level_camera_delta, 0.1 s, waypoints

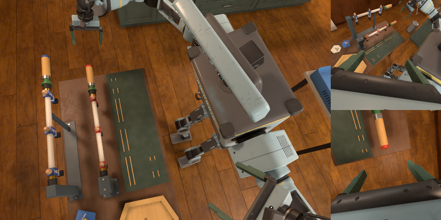R -301 837 670, -13 94 -30, -95 -21 -24, 110. L 200 519 9, -56 66 51, 62 -8 78, 110. Base. Camera 1075, 8 93 37, 100 -9 0

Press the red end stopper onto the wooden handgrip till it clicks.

done
